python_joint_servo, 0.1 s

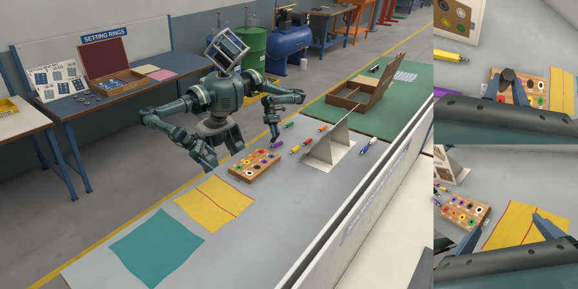R joints 65 92 -60 99 124 -58 -46, 468 -411 1035, 52 53 -68, 71 -71 -1, 110. L joints 72 39 -74 134 45 -89 99, 427 72 977, 60 -21 -77, 8 -94 32, 27. Torso joints 373. Base. Camera 1435 -1075 1889, -68 49 -54, 60 80 -3
right.servo_j([1.130, 1.603, -1.055, 1.729, 2.163, -1.012, -0.798])
right.gripper.move(0.110)
left.servo_j([1.256, 0.684, -1.299, 2.337, 0.784, -1.548, 1.733])
left.gripper.move(0.027)
torso.move(0.373)
base.move(0.000, 0.000, 0.000)

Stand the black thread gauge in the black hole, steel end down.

right.servo_j([1.127, 1.604, -1.059, 1.729, 2.168, -1.007, -0.804])
left.servo_j([1.303, 0.557, -1.377, 2.280, 0.696, -1.560, 1.673])
left.gripper.move(0.000)
torso.move(0.374)
